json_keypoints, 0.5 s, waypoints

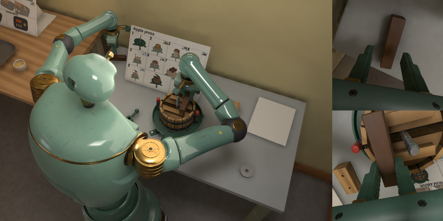R 460 -149 988, 1 -1 -100, -21 98 -1, 23. L 607 419 838, -1 0 -100, -86 -51 1, 42. Base. Camera -188 -516 2015, 44 33 -84, 58 -82 -2
{"right": {"points": [459.1, -148.6, 1108.2, 464.2, -170.5, 988.4, 455.4, -128.4, 988.1]}, "left": {"points": [608.4, 419.3, 957.9, 580.0, 403.5, 838.2, 633.7, 435.0, 837.5]}, "base": [0.0, 0.0, 0.000]}

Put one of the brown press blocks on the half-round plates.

{"right": {"points": [457.5, -140.9, 1103.2, 460.0, -150.7, 983.2, 455.9, -131.1, 983.2]}, "left": {"points": [608.3, 418.9, 958.2, 580.0, 403.2, 838.5, 633.6, 434.7, 837.9]}}
